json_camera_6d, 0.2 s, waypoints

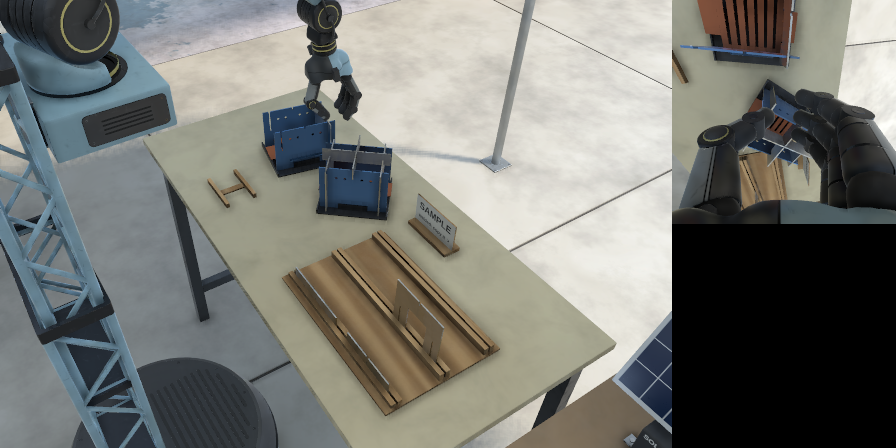R -6 -301 1627, 12 70 71, 91 -36 20, 25, tips 0 -25 175, 30 23 178, 0 23 178, -30 22 178. Camera 1940, 0 -74 -67
{"arm": {"position": [-0.006, -0.301, 1.627], "rotation": [-0.396, -0.621, 0.677, 0.911, -0.361, 0.202], "gripper": 0.025, "thumb": [0.000, -0.025, 0.175], "index": [0.030, 0.023, 0.178], "middle": [0.000, 0.023, 0.178], "ring": [-0.030, 0.022, 0.178]}}

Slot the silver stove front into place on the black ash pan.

{"arm": {"position": [0.012, -0.263, 1.576], "rotation": [-0.411, -0.613, 0.675, 0.905, -0.363, 0.221], "gripper": 0.025, "thumb": [0.000, -0.026, 0.175], "index": [0.030, 0.023, 0.178], "middle": [0.000, 0.023, 0.178], "ring": [-0.030, 0.022, 0.178]}}
